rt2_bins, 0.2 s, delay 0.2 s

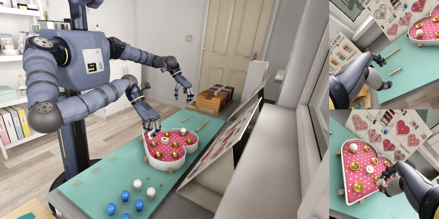R 503 -113 99, 1 0 -100, 99 -17 1, 17, tips 15 29 124, 24 61 125, 6 61 125, -10 42 56, -22 41 52. L 521 245 142, 0 0 -100, -99 16 0, 56, tips 15 -11 124, 24 -82 126, 6 -82 125, -10 -40 66, -22 -39 59. Base. Camera 804 -716 489, -35 85 -39, 92 40 6

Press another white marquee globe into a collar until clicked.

0 122 142 125 128 128 128 250 128 128 128 128 128 128 128 128 128 128 128 128 128 128 128 128 128 128 128 128 128 107 128 128 128 128 128 128 128 128 128 128 128 128 128 128 128 128 128 128
